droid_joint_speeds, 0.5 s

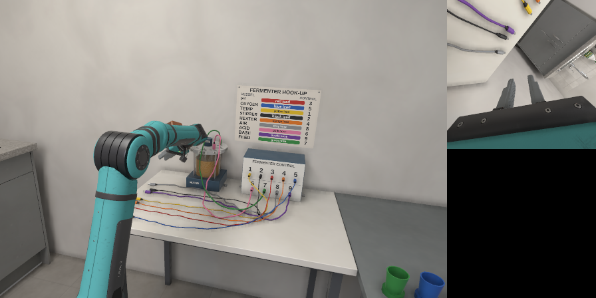R joints -3 15 88 54 77 -66, 814 221 189, 4 79 -61, -85 35 39, 27. Camera -336 -468 652, 91 30 -30, 33 -94 4

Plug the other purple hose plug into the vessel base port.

[-0.08, 0.03, 0.15, 0.00, 0.00, -0.79, 0.76]
